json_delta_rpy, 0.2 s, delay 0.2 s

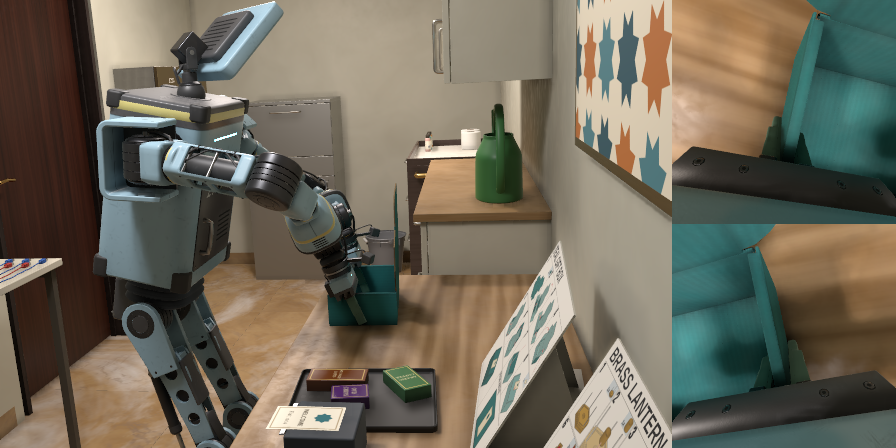R 457 -102 20, 37 4 -93, 8 -100 -1, 14. L 433 142 18, 34 3 -94, 7 -100 0, 9. Base. Camera 725 -1728 612, -19 96 -21, 98 18 -6

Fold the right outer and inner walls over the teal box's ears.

{"right": {"position": {"x": -0.3, "y": 0.0, "z": 11.1}, "grip": 0.41}, "left": {"position": {"x": 4.7, "y": 2.5, "z": 1.0}, "rotation": {"roll": -0.2, "pitch": 0.2, "yaw": 1.0}, "grip": 0.42}}
